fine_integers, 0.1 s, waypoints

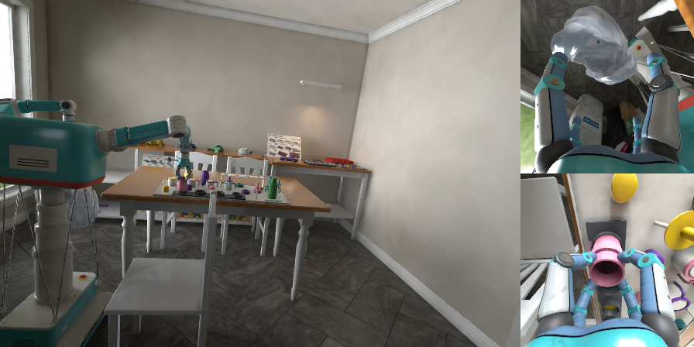R 291 -573 108, -1 0 -100, 71 -70 -1, 42, tips 0 -28 123, 27 0 122, 0 27 122, -28 0 123. L 397 135 247, 0 0 -100, 0 -100 0, 126, tips 0 73 123, 73 0 123, 0 -73 123, -73 0 123. Base. Camera -1403 -840 509, 98 -12 -19, -10 -99 12
29072,-57296,10806,-28949,-12109,91,4167,0,-2815,12252,2740,0,12239,0,2693,12236,-2762,0,12254,39734,13455,24727,-31416,-12,32,12610,0,7273,12311,7278,0,12309,0,-7277,12309,-7280,0,12308,0,0,0

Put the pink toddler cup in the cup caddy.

29081,-57294,10856,-28952,-12120,81,2711,0,-2714,12252,2640,0,12239,0,2593,12236,-2662,0,12254,39748,13418,24720,-31417,-11,20,12610,0,7273,12312,7278,0,12309,0,-7277,12309,-7280,0,12308,76,-7,14
